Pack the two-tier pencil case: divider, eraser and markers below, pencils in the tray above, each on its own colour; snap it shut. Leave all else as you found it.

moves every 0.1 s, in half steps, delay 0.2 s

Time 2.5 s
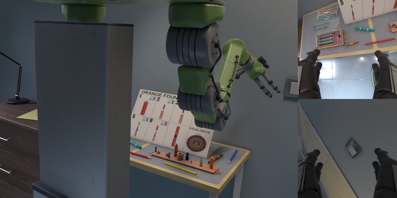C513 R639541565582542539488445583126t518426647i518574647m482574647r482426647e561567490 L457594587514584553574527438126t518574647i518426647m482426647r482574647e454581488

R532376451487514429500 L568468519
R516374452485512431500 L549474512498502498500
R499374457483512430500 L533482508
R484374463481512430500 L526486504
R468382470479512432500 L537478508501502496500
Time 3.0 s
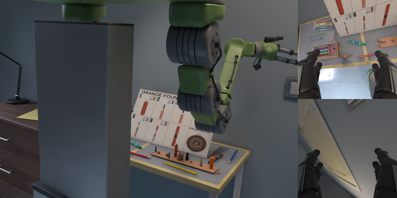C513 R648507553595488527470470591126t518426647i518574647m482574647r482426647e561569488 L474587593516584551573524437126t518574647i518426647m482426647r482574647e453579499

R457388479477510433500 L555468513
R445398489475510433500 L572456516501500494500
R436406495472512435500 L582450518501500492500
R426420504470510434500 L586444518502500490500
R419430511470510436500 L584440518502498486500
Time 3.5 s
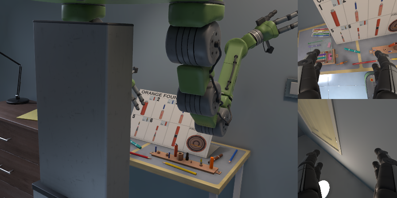C513 R635477548576440527473509596126t518426647i518574647m482574647r482426647e560570486 L490578597520583552574522437126t518574647i518426647m482426647r482574647e457575509

R414444518468510438500 L580438517503498484500e538476553
R409456525466510438500 L578436517503498482500e540474551
R407474533461510439500 L576432517504496478500e539474545
R410486540459510441500 L574432516504494476500
R414500543459508443500 L570434516506496477500
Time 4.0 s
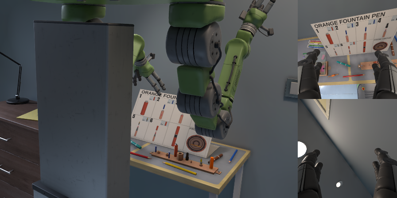C513 R612463555538418544499547588126t518426647i518574647m482574647r482426647e560571484 L513562603530579554579512439126t518574647i518426647m482426647r482574647e467568523

R417516547457508444500 L565440513506496479500
R427532551452508447500 L549452510503496484500
R439548553450510449500 L534466506502498488500
R451566551447510453500 L516482501
R462578548444510456500
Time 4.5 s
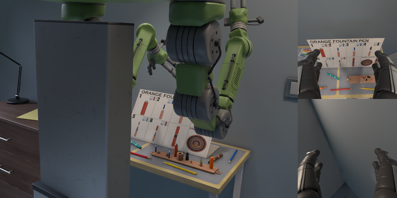C513 R591470569505432573536570562126t518426647i518574647m482574647r482426647e559570480 L529547607540571558582501443126t518574647i518426647m482426647r482574647e475562530

R477588541442512458500
R491596531439514462500
R507604519439516466500
R519608507440516468500
R528608492438516470500
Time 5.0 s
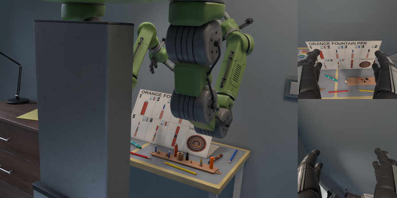C513 R586495580499479598568571516126t518426647i518574647m482574647r482426647e559568478 L529547607541571558582500443126t518574647i518426647m482426647r482574647e475562530

R534606481438518471500
R540606466438520471500
R544604453436520473500
R547596437435518477500
R547588425437518479500
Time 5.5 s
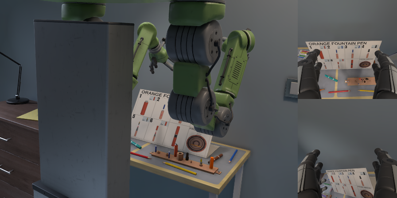C513 R596526574517532593583545469126t518426647i518574647m482574647r482426647e558566476 L529547607541571558582500442126t518574647i518426647m482426647r482574647e475562530

R544576420438516480500
R537560421444514483500
R531540436458510485500
R524522455472506487500
R512510476483504491500
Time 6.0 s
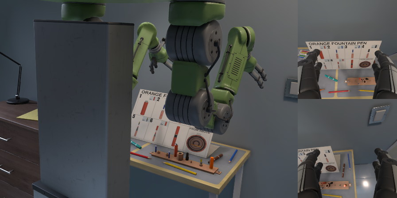C513 R609546553538568562582505443126t518426647i518574647m482574647r482426647e557563474 L529547607541571558582500442126t518574647i518426647m482426647r482574647e475562530

hold
L498498500
R498498498
hold
hold
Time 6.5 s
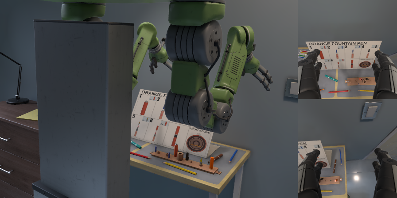C513 R611547551541570558582500442126t518426647i518574647m482574647r482426647e557563475 L529547607541571558582500442126t518574647i518426647m482426647r482574647e475562530

R496498497 L499498496
L497496495
hold
R498498498 L498498498
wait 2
B500502500
B501506499
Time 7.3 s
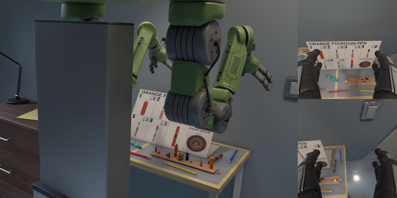C513 R610547551541570558582500442126t518426647i518574647m482574647r482426647e557563474 L529547607541571558582500442126t518574647i518426647m482426647r482574647e475561530

B501513497
B502520496
B503527495
B504534494
B504540493
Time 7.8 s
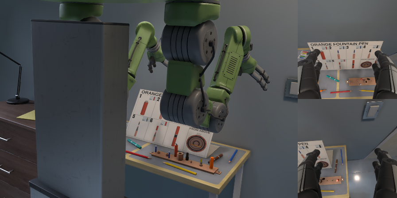C513 R606547554541570558581501441126t518426647i518574647m482574647r482426647e551563479 L525546611541571558581501442126t518574647i518426647m482426647r482574647e470561536

R496498501500500500500 B505545492
B506550491
B506553490
B506557490
B507560490
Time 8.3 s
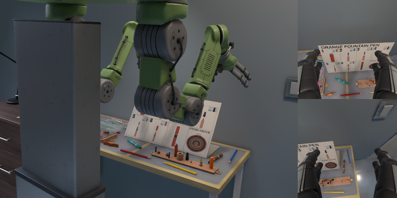C513 R590547567543570557579501439126t518426647i518574647m482574647r482426647e533563494 L511547627543571556579500439126t518574647i518426647m482426647r482574647e454561553

B507563489
B507564488
R496498499 B507565488
B507565488
B507564489
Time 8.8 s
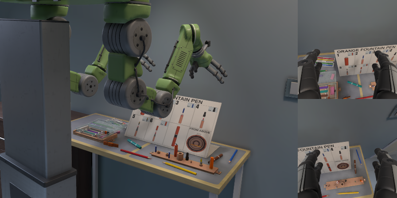C513 R569547586545570555576501436126t518426647i518574647m482574647r482426647e509563514 L493547649545571554577500436126t518574647i518426647m482426647r482574647e433561577

B507562489
B507560489
B507556489
B506553490
B505548491
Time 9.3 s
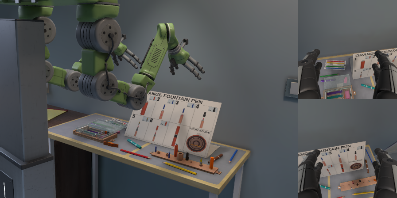C513 R549547605548570553574500432126t518426647i518574647m482574647r482426647e487563535 L476547671548571552574500433126t518574647i518426647m482426647r482574647e413561601

B505544492
B504538494
B503532495
B503525495
B503519496
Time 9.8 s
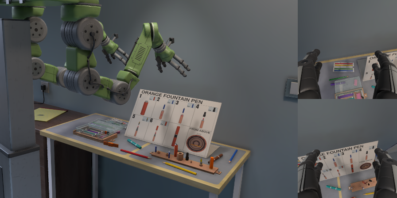C513 R536547618549570551572500430126t518426647i518574647m482574647r482426647e472563550 L465547686549571551572500431126t518574647i518426647m482426647r482574647e400561618

B501512498
hold
hold
hold
hold
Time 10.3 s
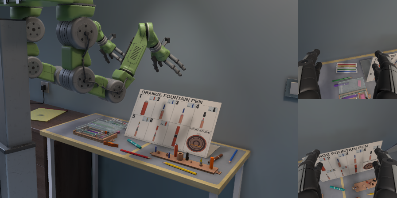C513 R534547621550570551571500430126t518426647i518574647m482574647r482426647e469563554 L463547690549571550571500430126t518574647i518426647m482426647r482574647e397561622

hold
hold
L496514487499504504500t500498500i500502500m500502500r500498500
L497528467499510508500t500492500i500508500m500508500r500492500
L498544449500516514500t500488500i500512500m500512500r500488500
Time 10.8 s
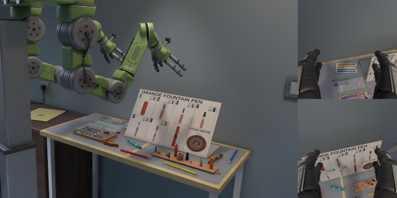C513 R534547621550570551571501430126t518426647i518574647m482574647r482426647e469563554 L463548688549571550571501429126t518573647i518427647m482427647r482573647e397562621

L499554435499522516500t500489500i500511500m500511500r500489500
L500564427499524518500t500492500i500511500m500511500r500489500
L500568427497526518500t500495500i500511500m500511500r500489500
L502570429497528516500t500495500i500511500m500511500r500489500
L502568429500528514500t500494500i500511500m500511500r500489500
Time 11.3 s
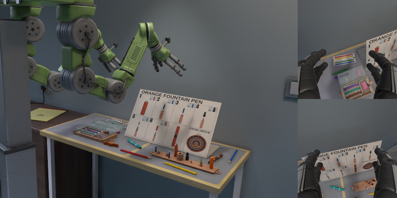C513 R534547620550570551571501430126t518426647i518574647m482574647r482426647e469563554 L463563671547579540555510417097t518558647i518445647m482445647r482555647e391568612

L502568427500530512500t500493500i500511500m500511500r500489500
Re500498500 L504568428500532510500t500492500i500511500m500511500r500489500e469532468
L506568426503532507500t500492500i500512500m500512500r500488500
L506570426503532505500t500491500i500512500m500512500r500488500
L506570428503532505500t500491500i500512500m500512500r500488500
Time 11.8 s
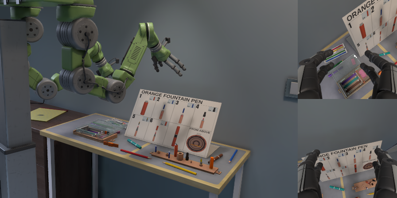C513 R534547621549570551571501430126t518426647i518574647m482574647r482426647e469563554 L465582652548583528528516405069t518547647i518462647m482462647r482538647e382576602

L506570428502534502500t500491500i500512500m500512500r500488500
L504570430500534500500t500488500i500506500m500506500r500494500
L501572431498532502500t500488500i500505500m500505500r500495500
L501572431494532501500t500488500
L499572431490530498500t500494498i500512497m500512497r500488497
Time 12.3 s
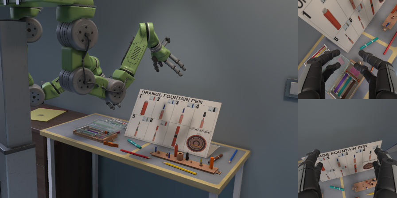C513 R534547621550570551571501430126t518426647i518574647m482574647r482426647e469563554 L467602632552584514498518402038t518530647i518476647m482476647r482524647e370582595

L497572433486530498500t500498500i500501500m500501500r500499500
L497572433484530497500t500498500
L496568439482526497500i500496501m500496501r500504501
L495560446484524497500
L495546459486518498500
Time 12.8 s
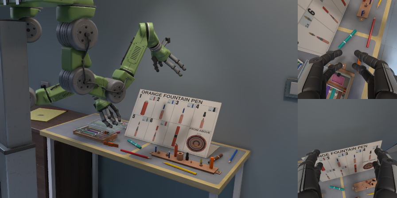C513 R534547621550570551571501430126t518426647i518574647m482574647r482426647e469563554 L467622614554584489472506404028t518522647i518479647m482479647r482521647e363584592

L497530471490512498500
L498514486
hold
hold
hold
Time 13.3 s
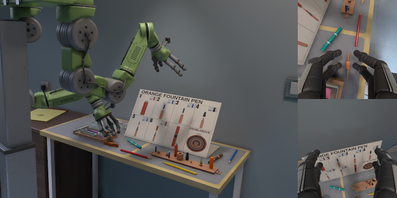C513 R534547621550570551571501430126t518426647i518574647m482574647r482426647e469563554 L466629607553582479463500407028t518522647i518478647m482478647r482522647e362585591

hold
hold
hold
L500500500
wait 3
L496512497500502498500
L497526493
L497534493
L497534495
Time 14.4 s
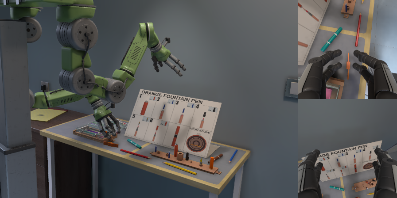C513 R534547621550570551571501430126t518426647i518574647m482574647r482426647e469563554 L466631607553582478462500408028t518522647i518478647m482478647r482522647e362585591

L496530497
L498524498
L498512500
L498502500
hold
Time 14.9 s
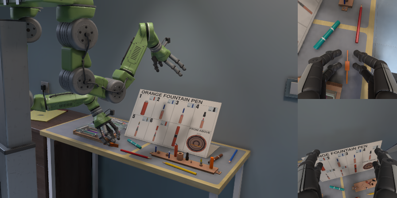C513 R534547621550570551571501430126t518426647i518574647m482574647r482426647e469563554 L466639606553582478462500408028t518522647i518478647m482478647r482522647e361586591

hold
Lt500495500i500505500m500505500r500495500
hold
Lt500495500i500505500m500505500r500495500
Lt500495500i500505500m500505500r500495500
Lt500495500i500505500m500505500r500495500
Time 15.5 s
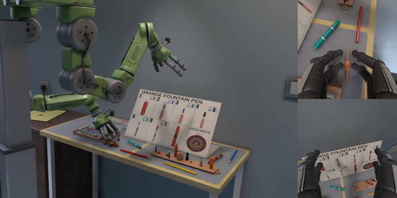C513 R534547621550570551571501430126t518426647i518574647m482574647r482426647e469563554 L466639606553582478462500408018t518517647i518483647m482483647r482517647e361586591

Lt500495500i500505500m500505500r500495500
Lt500495500i500506500m500506500r500494500
Lt500495500i500505500m500501500r500499500
Lt500495500i500506500
Lt500495500i500506500
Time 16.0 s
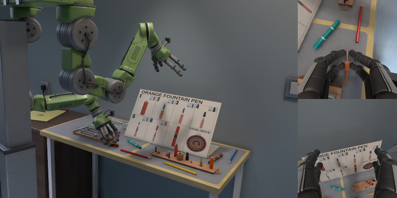C513 R534547621550570551571501430126t518426647i518574647m482574647r482426647e469563554 L466639606553582478462500408002t518509647i518490647m482487648r482513648e361586591

L498488500t500497498i500506497m500509497r500491497
L498466500500498500500t500492495i500513492m500518492r500482492
L495452503500490502500t500498498i500504497m500509497r500491497
L490450511499478504500t500499500i500502499m500507498r500493498
L490458514499470504500t500499500
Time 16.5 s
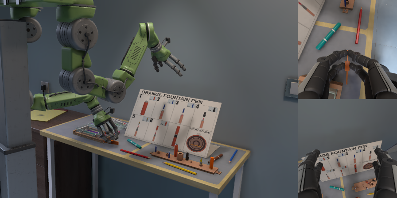C513 R534547621550570551571501430126t518426647i518574647m482574647r482426647e469563554 L466633607554582480465500406000t518506646i518494646m482488647r482512647e361585591

L487474516499466504500t500499499
L487486516499464504500m500507497
L487490516500464502500
L487492516500464500500
L487490516500464498500
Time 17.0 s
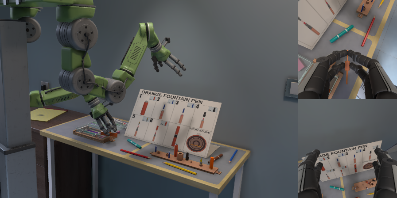C513 R534547621550570551571501430126t518426647i518574647m482574647r482426647e469563554 L463626612555584496495498400000t518507646i518493646m482488647r482512647e356583590

L487490518500464498500
L487490520499464496500
L484492524499464496500
L479494531498464498500
L478496535500468498500
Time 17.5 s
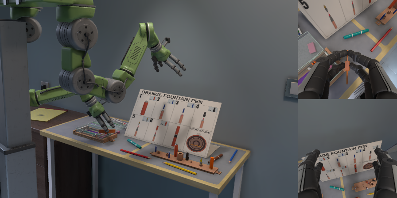C513 R534547621550570551571501430126t518426647i518574647m482574647r482426647e469563554 L460624618555582514529497404000t518507646i518494646m482488647r482512647e351581590

L481496531500476498500
L484500526500484500500
L486500522500488502500
L484502524500484502500
L481504531500476502500
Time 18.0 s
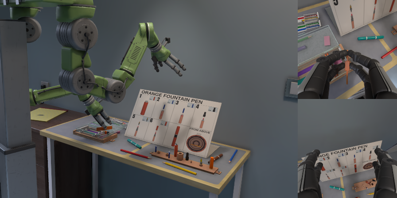C513 R534547621550570551571501430126t518426647i518574647m482574647r482426647e469563554 L455623626551582524548496412000t518507646i518494646m482488647r482512647e349581588

L480506535502470502500
L483506532504466503500
L486508524504464503500
L489510520504464503500
L493510517504466501500
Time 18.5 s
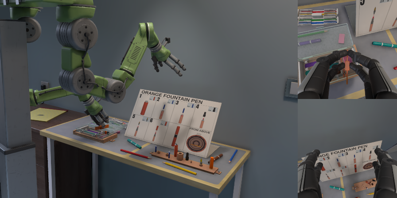C513 R534547621550570551571501430126t518426647i518574647m482574647r482426647e469563554 L450625635541583538570498429000t518507646i518494646m482488647r482512647e351581589

L493508515504470499500
L494506509504480501500
L498502502502492500500
L498498500
hold
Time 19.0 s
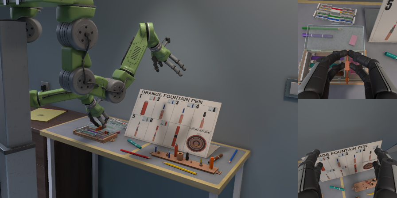C513 R534547621550570551571501430126t518426647i518574647m482574647r482426647e469563554 L448628639531582548584500446000t518507646i518494646m482488647r482512647e354582591

hold
L500500498
L499508496
L499516494
L499518494502502500500
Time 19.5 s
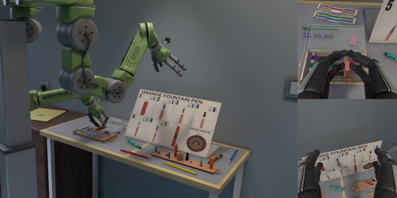C513 R534547621550570551571501430126t518426647i518574647m482574647r482426647e469563554 L448629639531582548584500446000t518507646i518494646m482488647r482512647e354582591

L499516496
L498510498500500500500
hold
L498500500
Lr500493497
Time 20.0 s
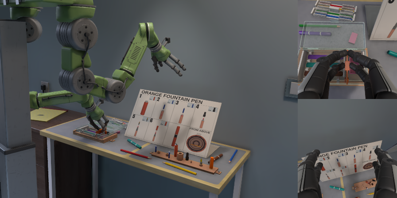C513 R534547621550570551571501430126t518426647i518574647m482574647r482426647e469563554 L448632638532582548584500445000t518507646i518494646m482488647r482512647e353582591

hold
L498502500
L498510500
L496518499
L496522499
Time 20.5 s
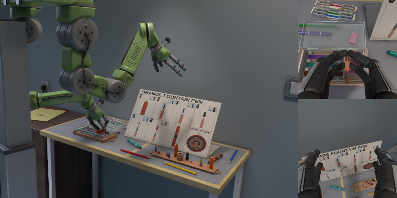C513 R534547621550570551571501430126t518426647i518574647m482574647r482426647e469563554 L448632638532582548584500445000t518507646i518494646m482488647r482512647e353582591

L498522500
L498514500
hold
hold
hold
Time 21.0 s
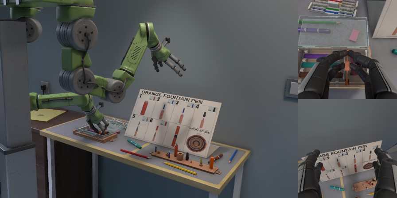C513 R534547621550570551571501430126t518426647i518574647m482574647r482426647e469563554 L448636638532582548584500445000t518507646i518494646m482488647r482512647e353583591

Lt500502500i500499499m500503498r500496498
Lt500507500i500493500m500498499r500502499
Lt500510501i500489501m500495500r500505500
Lm500494500r500505500
hold
Lm500498500
hold
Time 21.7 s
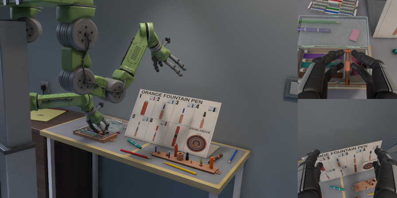C513 R534547621550570551571501430126t518426647i518574647m482574647r482426647e469563554 L448637638531582548584500445018t518517647i518483647m482483646r482517647e353583591

hold
L500488498
L500478498
L500476498
L500482498
L500490498
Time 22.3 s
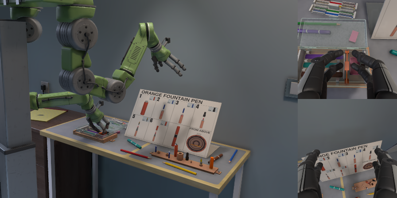C513 R534547621550570551571501430126t518426647i518574647m482574647r482426647e469563554 L448633638532582548584500445019t518518647i518483647m482482646r482518647e353582591

L498496500
L498498500
hold
Lt500497500i500503500m500502500r500497500
L498500498t500495500i500506500m500504500r500495500
L498502498t500495500m500504500r500495500
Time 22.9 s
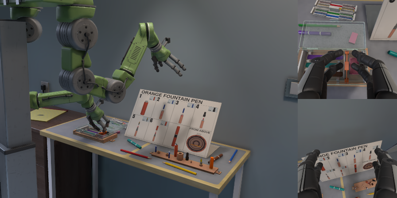C513 R534547621550570551571501430126t518426647i518574647m482574647r482426647e469563554 L448632638532582548584500445019t518517647i518483647m482482646r482518647e353582591

Lt500495500i500506500m500505500r500495500
L500502500t500495500i500506500m500505500r500495500
L500502500t500495500i500506500m500505500r500495500
L498504500t500495500i500506500m500505500r500495500
L498508498t500496500m500505500r500495500
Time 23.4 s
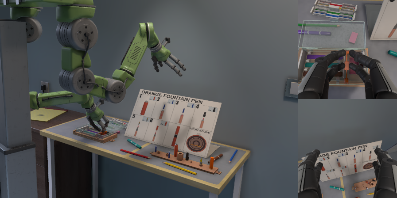C513 R534547621550570551571501430126t518426647i518574647m482574647r482426647e469563554 L449633638532582548584500445002t518509647i518491647m482489646r482510647e354582591

L498514498i500503499m500505500r500496500
Lt500497498i500506497m500503498r500497498
Lt500496497i500508496m500505497r500495497
L498506500t500496498i500507497
hold
